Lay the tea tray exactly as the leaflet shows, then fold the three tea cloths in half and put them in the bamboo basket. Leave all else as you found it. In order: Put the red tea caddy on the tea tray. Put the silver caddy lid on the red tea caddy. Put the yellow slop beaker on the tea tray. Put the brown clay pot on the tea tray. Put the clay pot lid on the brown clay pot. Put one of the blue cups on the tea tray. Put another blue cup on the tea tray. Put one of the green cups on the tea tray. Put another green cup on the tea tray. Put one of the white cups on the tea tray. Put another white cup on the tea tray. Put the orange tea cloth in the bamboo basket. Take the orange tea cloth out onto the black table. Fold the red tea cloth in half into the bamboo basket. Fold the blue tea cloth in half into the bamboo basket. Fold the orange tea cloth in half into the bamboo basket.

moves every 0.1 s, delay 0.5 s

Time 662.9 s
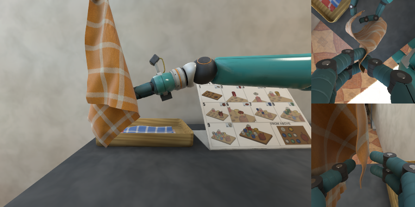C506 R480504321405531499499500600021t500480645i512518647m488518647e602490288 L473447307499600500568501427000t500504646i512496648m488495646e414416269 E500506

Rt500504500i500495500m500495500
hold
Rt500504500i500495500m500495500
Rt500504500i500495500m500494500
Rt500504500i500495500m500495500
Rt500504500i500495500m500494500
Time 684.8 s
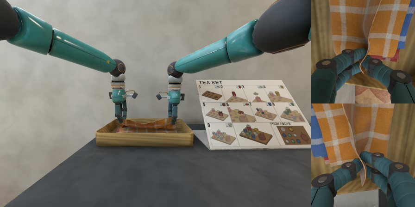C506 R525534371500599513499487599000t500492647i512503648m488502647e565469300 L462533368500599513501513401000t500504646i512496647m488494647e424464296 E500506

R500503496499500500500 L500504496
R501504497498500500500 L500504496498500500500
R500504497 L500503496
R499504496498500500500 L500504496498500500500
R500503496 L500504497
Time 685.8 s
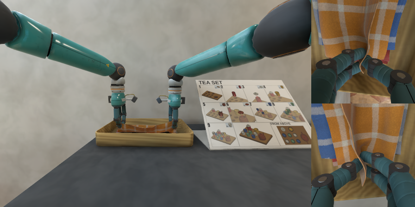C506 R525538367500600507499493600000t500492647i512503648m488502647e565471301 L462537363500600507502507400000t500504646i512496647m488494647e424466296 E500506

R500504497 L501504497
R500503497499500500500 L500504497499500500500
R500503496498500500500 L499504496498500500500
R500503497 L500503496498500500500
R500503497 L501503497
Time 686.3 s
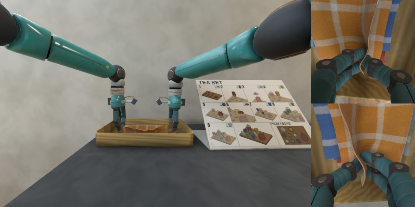C506 R525540365500600504499496600000t500492646i512503648m488502647e565473301 L462540361500600504502504400000t500504646i512496647m488494647e423467296 E500506

R500503497499500500500 L500502498499500500500
L499502498
R500501499
hold
hold
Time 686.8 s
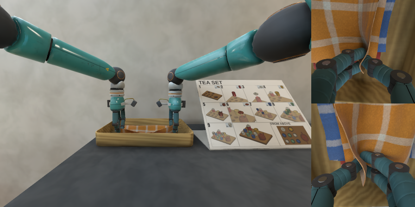C506 R525542363500600502499498600000t500492646i512503648m488502647e566473301 L462542359500600501501501400000t500504646i512496647m488494647e423468296 E500506

hold
R500501500 L501500499
R500501500499499500500
R500501500 L500500498499500500500
R500501500 L500501497
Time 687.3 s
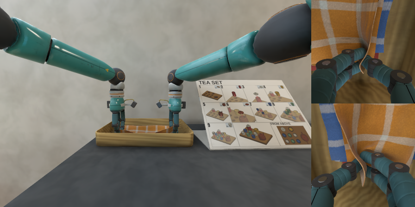C506 R525543362500600501499499600000t500492646i512503648m488502647e566474300 L462542358500600500501500400000t500504646i512496647m488494647e423468296 E500506

L501501497
R500501500 L501501498
hold
hold
hold
Rt500510495i500493496m500494497 Lt500492495i500507496m500506497
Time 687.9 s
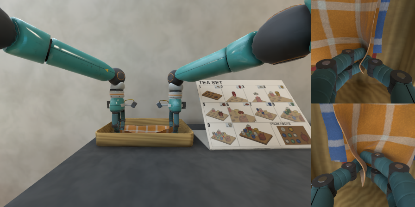C506 R525543362500600500498500600000t500492646i512503648m488502647e565474300 L463543357500600500501500400000t500504646i512496648m488494647e422468296 E500506

Rt500500498i500502498m500504499 Lt500502498i500498498m500498499
Rt500493499i500510499m500512500 Lt500511500i500490499m500492500
Rt500491499i500512499m500513499 Lt500513500i500488499m500490500
Rt500491500i500512500m500512500 Lt500512501i500488500m500491501
Rt500495500i500507500m500506500 Lt500505500i500494500m500495500
Rt500498500m500502500
R500500500i500501500 Lt500499500
Ri500499500 Li500501500
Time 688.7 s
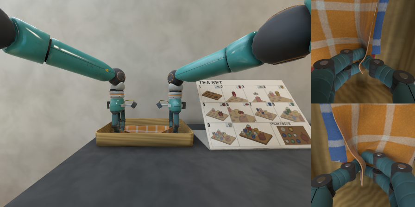C506 R525543362500600500498500600001t500489645i512508646m488508647e565474301 L463543357500600500501500400001t500509645i512492646m488491646e422468296 E500506

Rt500501500m500499500
Rt500505498i500497499m500497499 Lm500501500
Rt500508497i500495498m500494498
Rt500506498
Rt500502500i500498500m500497500
Rt500499501m500500501
Rt500498501i500501501
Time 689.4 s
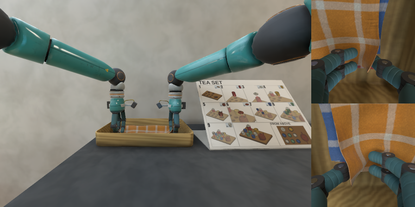C506 R525543362500600500498500600015t500483645i512515646m488515646e565474301 L463543357500600500501500400015t500517646i512484646m488484646e422468296 E500506

hold
Rt500499501m500501500
Rt500498501i500501501
R500499499 L500499499
R500497499 L500497499
R500494499 L499495500
R500493498m500501501 L499494500
R500492498500500499500t500497501i500502500m500503501 L500492499
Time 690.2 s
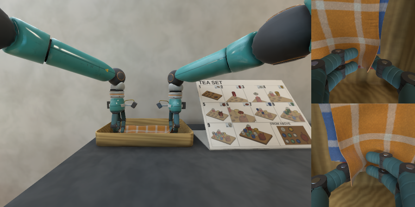C506 R525543362500600500498500600008t500487644i512512646m488512646e565474301 L463543357500600500501500400015t500517646i512485646m488485646e422468296 E500506

R500490497 L500491499
R500489496i500502500e505489499 L500491498
R500489494 L500490496
R500489493m500501500 L500489495
R500489493 L500488495
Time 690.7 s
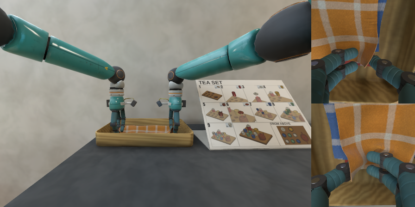C506 R525540362500600500498500600010t500486645i512513646m488513646e567472300 L463540356500600500501500400015t500517646i512485646m488485646e421467295 E500506

R500488493 L500488495
R500487492 L500488494
R500487493 L500487495
R500486496 L500485497
R499485497 L500485498
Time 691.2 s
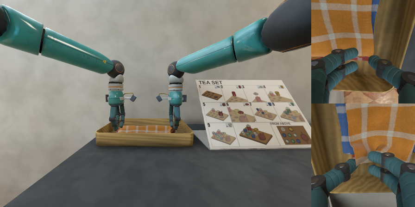C506 R525534358501600500498500600015t500484646i512515647m488515647e570467300 L462534354500600500501500400015t500517646i512485646m488485646e419463294 E500506

R500485498 L500485499e500490498
R500485498 L500485500e501489498
R500485498 L500485500
R499485498 L500486499
R499486498 L500486499
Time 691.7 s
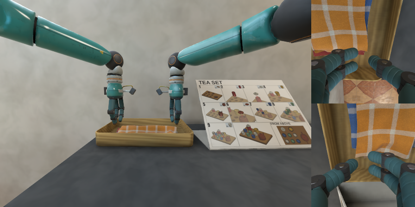C506 R525527355501600500498500600015t500484646i512515647m488515647e573463299 L463526352500600500501500400015t500517646i512485646m488485646e417459293 E500506

R500487498 L500487499
R500487499 L500487500
R500488499 L501488500
R500490499e500493498 L500490500
R499491499e499492498 L500491500
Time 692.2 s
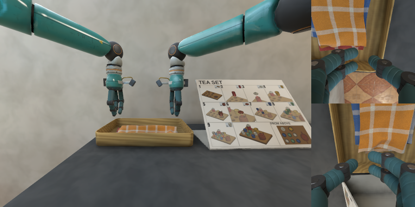C506 R525518354501600500498500600015t500484646i512515647m488515647e574459299 L463518352500600500501500400015t500517646i512485646m488485646e417454292 E500506

R499492499 L500492500
R500494499 L500494499
R500495500 L500494500
R500497500
hold
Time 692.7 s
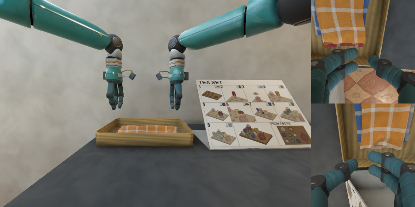C506 R524512354500600500498500600015t500484646i512515647m488515647e574455298 L463512352500600500501500400015t500517646i512485646m488485646e418451291 E500506

hold
hold
L500500499
hold
hold
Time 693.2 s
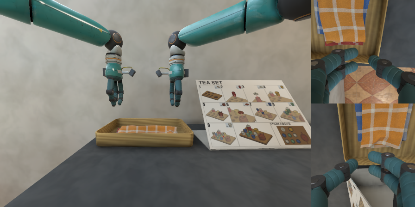C506 R524510353501600500498500600015t500484646i512515647m488515647e574454298 L463510352500600500501500400015t500517646i512485646m488485646e418451291 E500506

R501498497t500498500i500502500m500502500 L500499498t500503500i500497500m500497500
R501497494t500489500i500511500m500511500 L500497495t500511500i500489500m500489500
R501495492500500499500t500481500i500519500m500519500 L500495493t500519500i500481500m500480500
R501495490500500498500t500475500i500525500m500525500 L500495491t500525500i500475501m500475501
R502494489t500473500i500528500m500527500 L500494490t500527499i500472500m500472500
R502493488500500499500t500472500i500528500m500528500 L500493488t500527500i500471500m500471500
R502492486500500498500t500479499i500521499m500522499 L501492487t500520499
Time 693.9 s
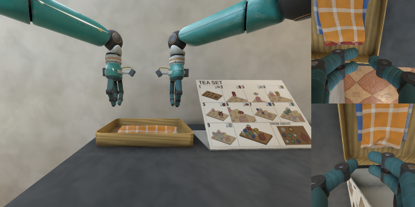C506 R525510352501600500498500600017t500483646i512516647m488516647e575454297 L463510351500600500501500400017t500518646i512483646m488484646e417450291 E500506

R502492484i500513499m500513499 L500491486t500512500
R502491483499500498500 L500491485
R503490482499500497500 L500491484500499500500
R503490481500500497500e507488495 L500490482i500499500
R503490480500500498500 L500489482
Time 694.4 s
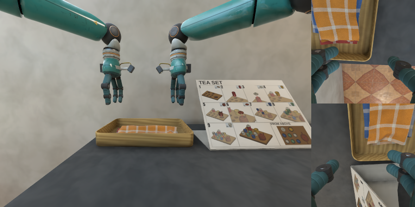C506 R526506346503600500498500600089t500446646i512552647m488552648e579451296 L463506345500600500501500400090t500554646i512447647m488447647e413447288 E500506

R503489479500500498500 L500489482
R503488479500500497500 L501489481500500500500
R503488479499500497500 L501489481e492491491
R503489479499500497500 L500489480e493490491
R503489479 L500489480e493491491
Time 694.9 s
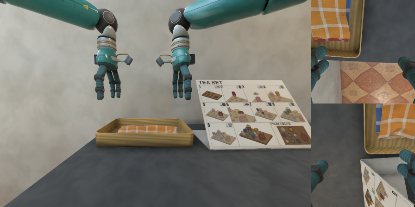C506 R527501337508600500498500600105t500438645i512561646m488560647e584445293 L463501336500600500502500400105t500562646i512440647m488440647e408444284 E500506

R503488479500500498500 L500489481
R504489478500500497500 L500489481
R503489479500500497500 L501489481
R503489480500501497500 L500489481
R503489480499501497500 L500489482
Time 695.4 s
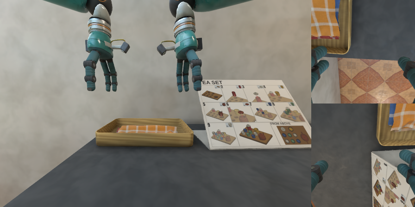C506 R529494325513599500498500600105t500438645i512561646m488560647e588440290 L463495325500600500502500400105t500562646i512439647m488440647e403439279 E500506

R502490481499500498500e502490494 L500490483
R502491482500500498500e501490494 L500491483
R503491483500500498500e502491494 L500491484
R503491484499500498500 L500491485500500500500
R502491485500500498500 L501492487
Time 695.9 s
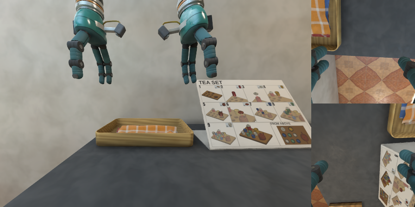C506 R531488313518598501499500600105t500438645i512561646m488560647e591436287 L463488315500600500502500400105t500562646i512439647m488440647e399436275 E500506

R502493486500500498500 L500494488
R502494489 L500494490
R501495490499500499500e500491494 L500494491
R501496492499500499500e498488493 L500495493
R501496494500500499500e499490494 L500497494
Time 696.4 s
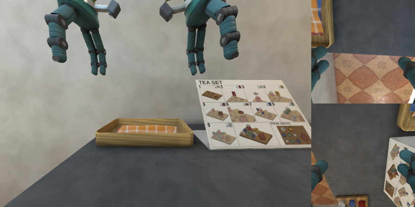C506 R533483303521598500499500600105t500438645i512561646m488560647e592431284 L463483306500600501502501400105t500562646i512439647m488440647e397434271 E500506

R501498496
R500500499 L500500499
hold
hold
hold
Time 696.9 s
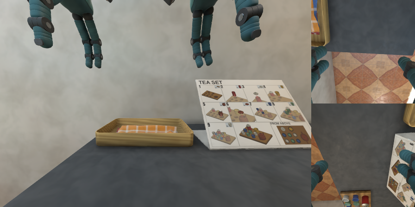C506 R533480298524597500499500600105t500438645i512561646m488560647e592426281 L463480301500600501502501400105t500562646i512439647m488440647e396432269 E500506

hold
hold
hold
hold
hold
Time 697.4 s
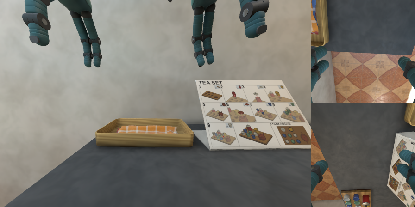C506 R534480297524597500499500600105t500438645i512561646m488560647e592426280 L464480300500600500502500400105t500562646i512439647m488440647e396433269 E500506

hold
hold
hold
hold
hold
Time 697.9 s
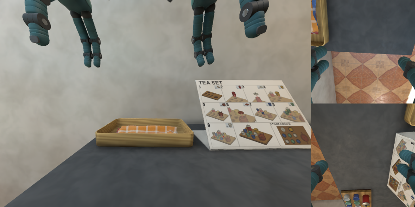C506 R534480297524597500499500600105t500438645i512561646m488560647e592426280 L464480300500600500502500400105t500562646i512439647m488440647e396433269 E500506

hold
hold
hold
hold
hold
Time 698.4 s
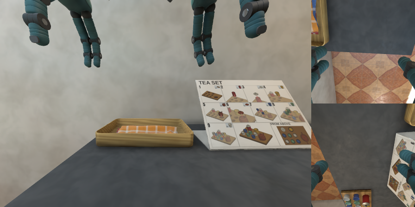C506 R534480297524597500499500600105t500438645i512561646m488560647e592426280 L464480300500600500502500400105t500562646i512439647m488440647e396433269 E500506

done
